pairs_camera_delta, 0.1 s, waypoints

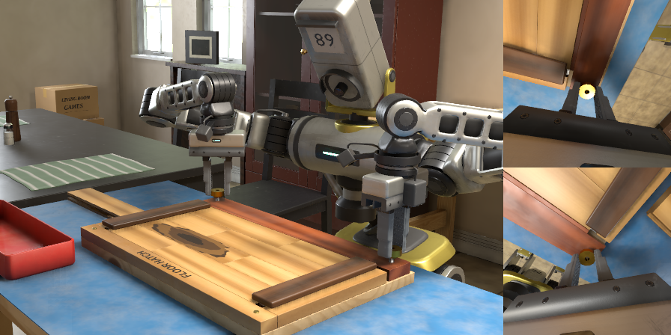R -70 44 1376, 0 97 24, -100 -1 2, 27. L 221 124 1050, -1 97 23, 72 -16 67, 27. Base. Camera 1287, 1 -97 -23

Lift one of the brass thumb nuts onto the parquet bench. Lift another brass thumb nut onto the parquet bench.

R: position x=+0 y=+0 z=-2 rotation rx=-0.2 ry=+0.3 rz=+0.1 grip=-27 | L: position x=+0 y=+1 z=+0 rotation rx=-0.2 ry=+0.8 rz=+0.5 grip=-10 | base forward=+0 left=+0 turn_left=+0.0
